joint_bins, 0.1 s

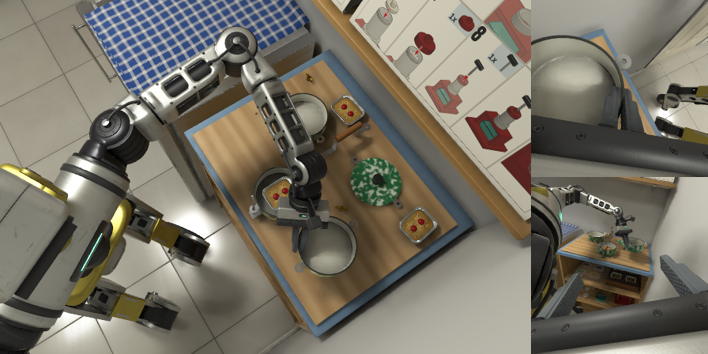R joints -27 34 83 139 -31 91 -54, 180 -270 313, 41 90 -14, 87 -33 37, 110. L joints 100 65 -108 106 -62 48 -44, 463 187 122, 20 -61 -77, -95 -31 0, 6. Torso joints 412. Base. Camera 451 24 1055, -12 29 -95, 92 38 0

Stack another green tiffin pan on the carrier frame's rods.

128 128 128 128 128 128 128 255 136 139 133 135 130 140 131 0 128 128 128 128
